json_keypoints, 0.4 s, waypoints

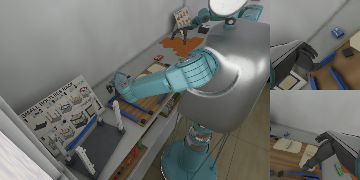R 411 -301 354, 8 39 -92, 99 -15 2, 96, tips 15 -12 123, 21 106 124, 4 106 125. L 621 199 71, 0 1 -100, -99 -10 0, 29, tips 15 -25 124, 21 -69 126, 4 -69 126. Base. Camera -129 685 835, 55 -52 -65, -72 -69 -6
{"right": {"points": [402.3, -348.1, 463.9, 354.2, -292.3, 352.9, 468.8, -309.9, 354.9], "thumb": [15.1, -12.0, 123.1], "index": [21.2, 105.6, 124.3], "middle": [4.1, 106.3, 125.3]}, "left": {"points": [620.7, 198.8, 191.0, 596.3, 196.9, 71.0, 644.9, 202.0, 71.0], "thumb": [14.8, -24.8, 124.4], "index": [21.3, -68.6, 125.9], "middle": [3.7, -68.6, 125.6]}, "base": [0.0, 0.0, 0.000]}

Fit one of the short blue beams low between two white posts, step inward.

{"right": {"thumb": [15.0, -12.0, 123.1]}, "left": {"points": [619.8, 200.4, 146.2, 595.5, 197.2, 26.2, 644.3, 202.7, 26.3], "thumb": [15.1, -25.2, 124.4], "index": [20.9, -68.3, 125.1], "middle": [3.7, -68.2, 124.9]}, "base": [0.0, 0.2, 0.000]}
